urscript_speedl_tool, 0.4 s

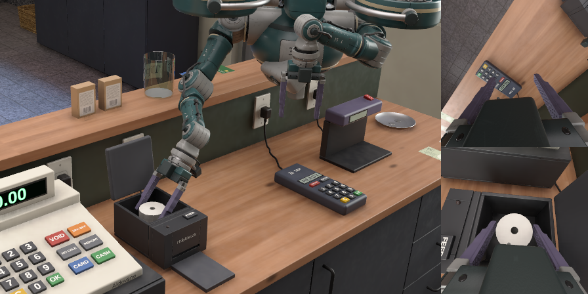R -130 908 1522, -46 77 -45, -70 0 71, 76. L 241 680 1682, 0 100 0, -100 0 1, 80. Camera 990, 2 42 91, 100 -5 0

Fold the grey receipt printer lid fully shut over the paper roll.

speedl(in_tool([0.095, 0.026, -0.171, 0.00, -0.25, -0.01]), a=5) # right
rq_move(132) # right
speedl(in_tool([0.000, 0.000, 0.000, 0.00, 0.00, 0.00]), a=5) # left
rq_move(0) # left
